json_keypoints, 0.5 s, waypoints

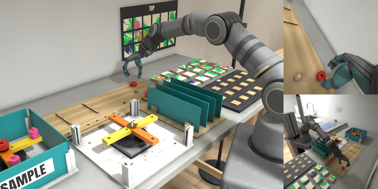R 632 -244 53, 0 0 -100, 100 0 0, 42, tips 12 12 105, 20 67 105, 6 66 105. Base. Camera 133 714 478, 39 -81 -43, -90 -43 0
{"arm": {"points": [632.6, -244.3, 172.7, 601.7, -243.8, 52.7, 663.3, -244.1, 52.7], "thumb": [12.3, 12.3, 104.6], "index": [20.2, 66.5, 105.4], "middle": [5.5, 66.4, 105.1]}, "base": [0.0, 0.0, 0.000]}

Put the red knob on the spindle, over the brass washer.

{"arm": {"points": [633.8, -245.7, 140.5, 603.1, -245.3, 20.4, 665.2, -245.6, 20.6], "thumb": [12.4, 14.1, 104.6], "index": [20.1, 65.1, 105.4], "middle": [5.5, 65.0, 105.2]}, "base": [0.0, -0.1, 0.000]}
